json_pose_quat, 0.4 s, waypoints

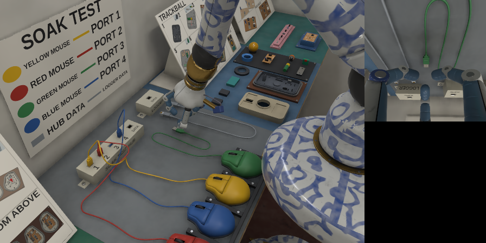R 504 -34 53, 32 -2 -95, 49 86 14, 26, tips 0 -21 132, 18 10 133, -18 10 133. Base. Camera 131 616 675, 37 -66 -65, -87 -49 0
{"arm": {"position": [0.504, -0.034, 0.053], "rotation": [0.160, 0.261, 0.951, 0.031], "gripper": 0.026, "thumb": [0.000, -0.021, 0.132], "index": [0.018, 0.010, 0.133], "middle": [-0.018, 0.010, 0.133]}, "base": [0.000, 0.000, 0.000]}

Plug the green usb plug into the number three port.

{"arm": {"position": [0.504, -0.035, 0.022], "rotation": [0.162, 0.259, 0.952, 0.032], "gripper": 0.025, "thumb": [0.000, -0.020, 0.133], "middle": [-0.017, 0.010, 0.132]}, "base": [0.000, 0.001, 0.000]}
